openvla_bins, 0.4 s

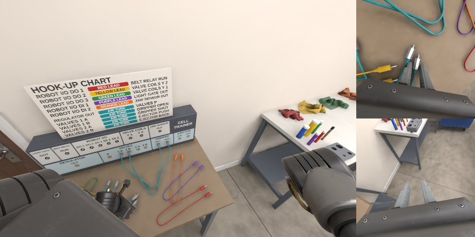R 543 375 408, 43 21 88, 78 40 -48, 30. L -223 417 684, 19 54 82, 82 37 -44, 20. Base. Head 29 40. Camera 1626, 0 -77 -64

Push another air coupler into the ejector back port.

128 128 128 128 128 128 69 128 128 128 128 128 128 46 128 128 128 128 128
